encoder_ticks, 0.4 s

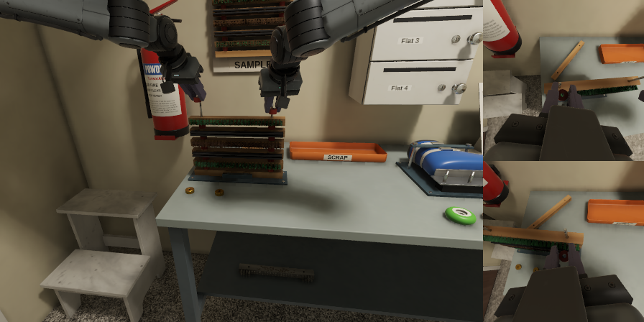R joints -25 41 -70 119 55 -30 10, 187 -125 251, 64 17 -75, 27 -96 1, 21. L joints -22 36 -72 123 60 -36 2, 210 96 280, 64 -17 -75, -25 -97 0, 21. Torso joints 691. Base. Camera -514 -140 402, 90 14 -41, 14 -99 -3
1768,2514,1250,3406,2671,1704,2157,21,1802,2459,1234,3447,2729,1639,2072,21,691,0,0,2048

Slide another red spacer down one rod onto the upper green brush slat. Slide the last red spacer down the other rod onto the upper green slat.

1800,2519,1285,3489,2666,1613,2111,12,1827,2458,1253,3460,2713,1604,2065,12,690,0,0,2048
